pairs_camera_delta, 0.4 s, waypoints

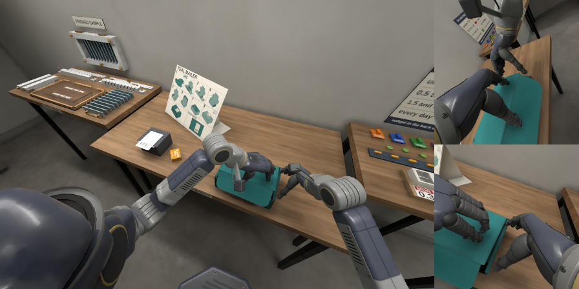R 244 142 606, -37 53 76, 41 -64 65, 96, tips 12 -11 123, 23 99 126, 4 106 125, -12 107 122, -28 105 102. L 143 125 579, 14 64 75, -97 26 -4, 88, tips 17 12 123, 23 -86 129, 6 -95 127, -12 -104 122, -28 -103 103. Base. Head 20 46. Camera 626, 0 -70 -72

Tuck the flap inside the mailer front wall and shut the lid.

R: position x=+0 y=+0 z=+0 rotation rx=+0.0 ry=+0.0 rz=-0.1 thumb thumb_x=+3 thumb_y=-1 thumb_z=+0 index index_x=-2 index_y=+7 index_z=-2 ring ring_x=+0 ring_y=+0 ring_z=+0 little little_x=+0 little_y=+0 little_z=+0 | L: position x=-1 y=+2 z=+1 rotation rx=-0.4 ry=-1.4 rz=+2.3 grip=-1 thumb thumb_x=-2 thumb_y=-3 thumb_z=+1 index index_x=+2 index_y=+1 index_z=+0 middle middle_x=-2 middle_y=-8 middle_z=-1 ring ring_x=+0 ring_y=+0 ring_z=+0 little little_x=+0 little_y=+0 little_z=+0 | base forward=+0 left=+0 turn_left=+0.0 | head pan=-0.1 tilt=+0.0
